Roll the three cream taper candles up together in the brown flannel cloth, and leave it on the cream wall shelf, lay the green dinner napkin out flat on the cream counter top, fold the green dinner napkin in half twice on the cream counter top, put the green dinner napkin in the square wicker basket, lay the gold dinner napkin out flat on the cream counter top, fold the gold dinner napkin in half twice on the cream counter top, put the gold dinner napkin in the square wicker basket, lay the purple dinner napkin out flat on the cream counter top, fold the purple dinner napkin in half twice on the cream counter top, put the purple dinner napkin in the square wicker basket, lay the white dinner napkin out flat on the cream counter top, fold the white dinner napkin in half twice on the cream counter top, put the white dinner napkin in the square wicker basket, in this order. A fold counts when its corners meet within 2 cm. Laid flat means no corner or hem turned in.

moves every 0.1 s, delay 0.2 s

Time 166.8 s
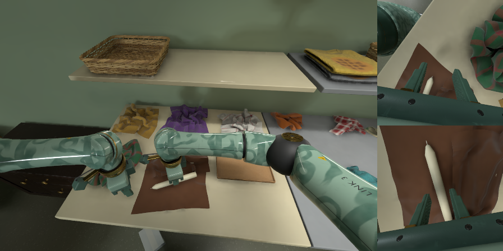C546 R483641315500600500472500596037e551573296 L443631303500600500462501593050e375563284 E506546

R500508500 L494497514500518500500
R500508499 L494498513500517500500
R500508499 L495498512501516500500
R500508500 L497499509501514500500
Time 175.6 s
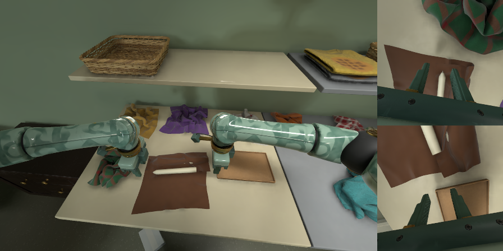C546 R523633322500600500510500599040e587566291 L450635320500600500510500599041e384567292 E506546

R494511514500495500500
R493513516500494500500
R494514515500494500500
R495514512501495500500
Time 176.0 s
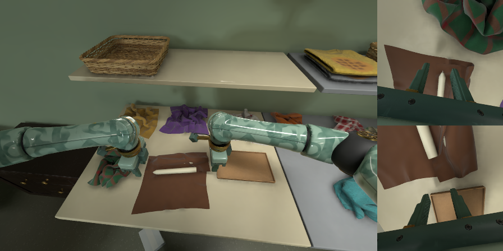C546 R521636326500600500504500600040e583568292 L450635320500600500510500599041e384567292 E506546

R497513508501496501500
R499511504
R500510501501499500500
R499511499
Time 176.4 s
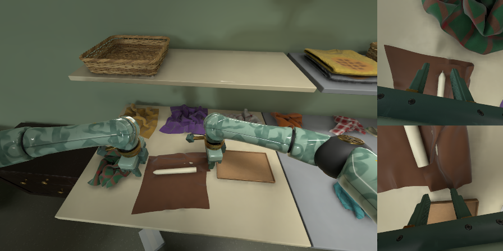C546 R520642332500600500496500600040e578572292 L450635320500600500510500599041e384567292 E506546

R499511499
R500509500500500500500
R501508500
R500507499
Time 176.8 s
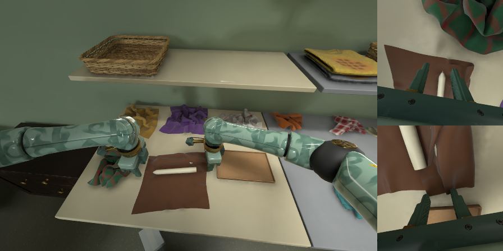C546 R519647332500600500495500600040e577575292 L450635320500600500510500599041e384567292 E506546

R500504499
hold
hold
R500504499499500500490
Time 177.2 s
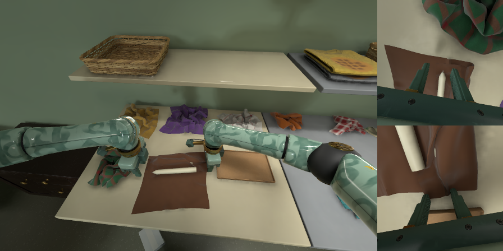C546 R519649332500600501495499600040e576576291 L450635320500600500510500599041e384567293 E506546

R500504499499500500490
R501504499
R501504499500500499504
hold
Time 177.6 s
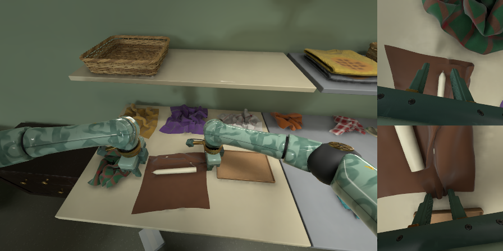C546 R519649332499600500495500600030e576576291 L450635320500600500510500599041e384567292 E506546

hold
R501504499499499500492
hold
hold
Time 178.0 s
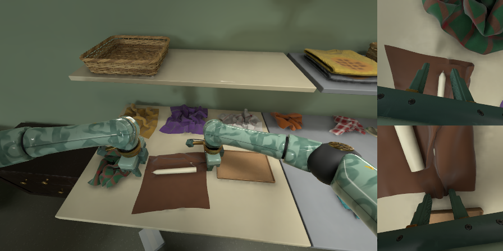C546 R519649332500600501495499600034e576576291 L450635320500600500510500599041e384567292 E506546

R501504499
R501504499499500499495
R501504500
R501504500499500500493
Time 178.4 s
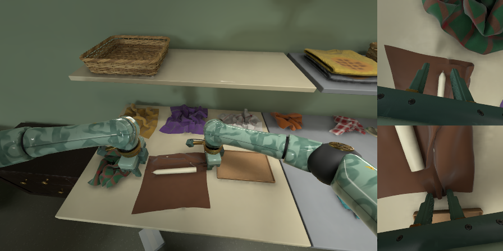C546 R519649333499600501494499600021e576576291 L450635320500600500510500599041e385567292 E506546

hold
R501504500500501499496
hold
R501504500499500499496
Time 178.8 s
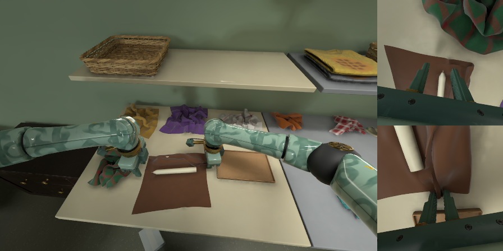C546 R519649333499600500495500600011e576576291 L450635320500600500510500599041e384567292 E506546

hold
R501504500
R500504501500500500500
hold
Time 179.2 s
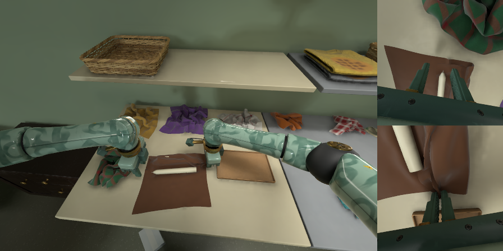C546 R519649333500600500495500600007e575576292 L450635320500600500510500599041e384567293 E506546

R501504500
L500500500
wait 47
R500501500
R500499500
R499494501
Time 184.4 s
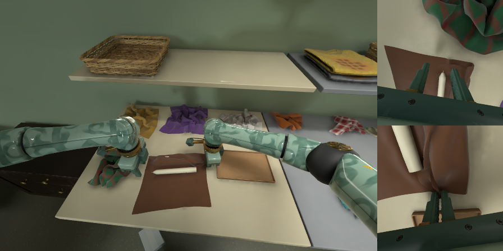C546 R519649334499600500495500600006e575576292 L450635320500600500510500599041e384567292 E506546

R499489501
R498485502
R498484502
R497485502
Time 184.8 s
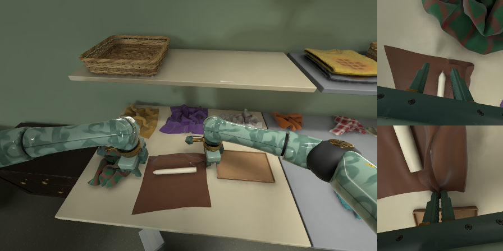C546 R519646334500600500495500600006e575575292 L450635320500600500510500599041e384566292 E506546

R498487501
R498490501
R499493501
hold
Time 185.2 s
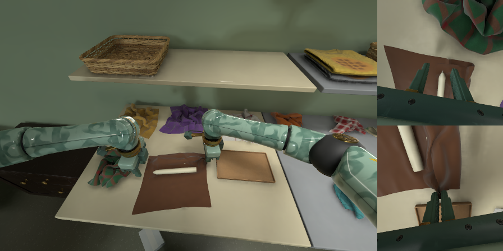C546 R518640335500600500495500600006e576572293 L450635320500600500510500599041e384566292 E506546

hold
hold
R500498500
R499497501
R499494502
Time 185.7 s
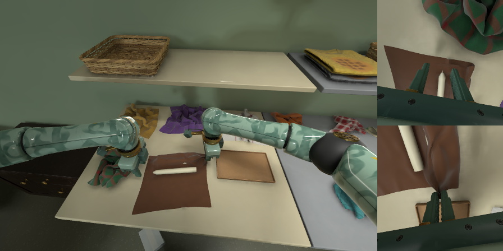C546 R517639335500600500495500600006e575571294 L450635320500600500510500599041e384566292 E506546

R498492503
R498490504
R498489504
R497488504
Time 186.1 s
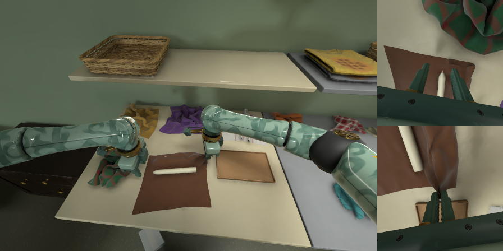C546 R517637336500600500495500600006e575570295 L450635320500600500510500599041e384566292 E506546

R497487505
R497486506
R497486505
R497487505
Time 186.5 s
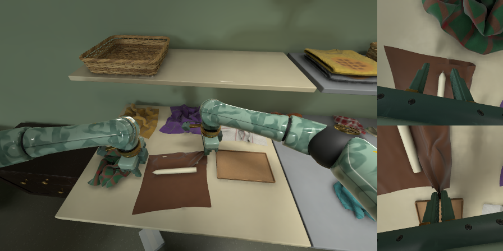C546 R516631338500600500495500600006e574567296 L450635320500600500510500599041e384567292 E506546

R498488504
R498489504
R498491503
R499493502
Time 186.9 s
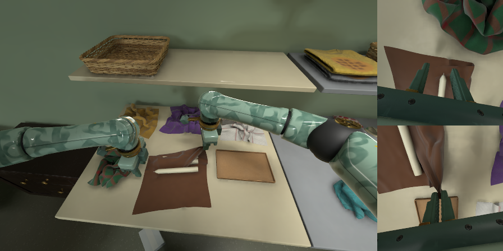C546 R515626340500600500495500600006e572563297 L450635320500600500510500599041e384567292 E506546

R499496502
hold
R500499500
R500499499
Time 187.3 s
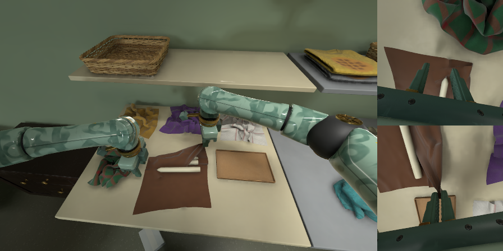C546 R514623342500600500495500600006e571562298 L450635320500600500510500599041e384567292 E506546

hold
hold
hold
L501500500500497500500
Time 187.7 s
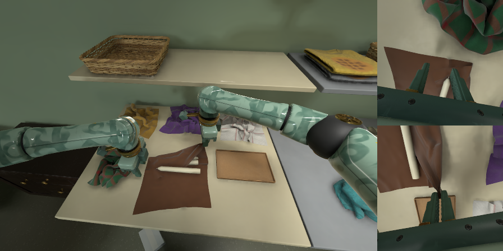C546 R514623342500600500495500600006e571562298 L450635320500600500510500599041e384567292 E506546

L501500499500493500497
L501500499500490500500
L502500500500489500500
L503500500500488500500
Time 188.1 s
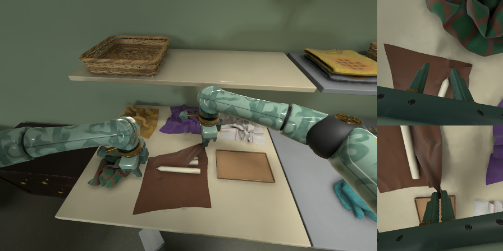C546 R514623342500600500495500600006e571562298 L450635319500600500503500600041e385567292 E506546

L503500499500487500500
L503500499500486500500
L504500500500485500500
L505500500500485500500
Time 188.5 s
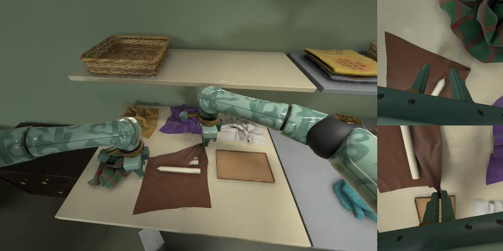C546 R514623342500600500495500600006e571562298 L451635319500600500484500599038e385567293 E506546

L505500499500484500500
L505501499500483500500
L505501499500483500500
L506501499500482500500
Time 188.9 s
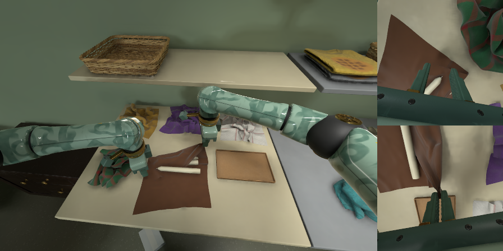C546 R514623342500600500495500600006e571562298 L453635319500600500461500592038e387567294 E506546

L506501499500482500500
L506501499500482499500
L506501500500481499500
L506501499500481500500
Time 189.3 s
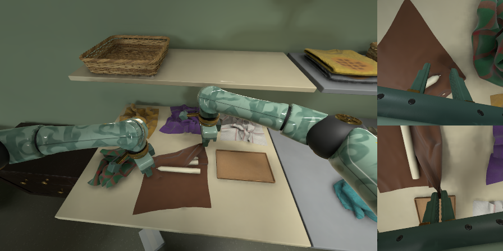C546 R514623342500600500495500600006e571562298 L455636319499600500438500578038e389567296 E506546

L507501499500481500500
L507502499500481500500
L506502499500481500500
L506502499500481500500
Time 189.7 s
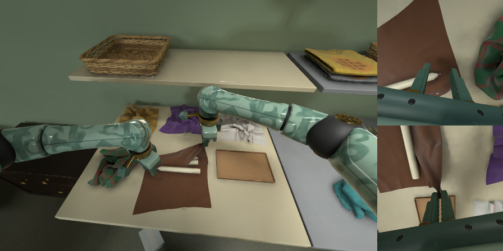C546 R514623342500600500495500600006e571562298 L458637319500600500418500557038e391568297 E506546

L506502500500482499500
L506502500500482499500
L506502499500482500500
L506502499500483500500
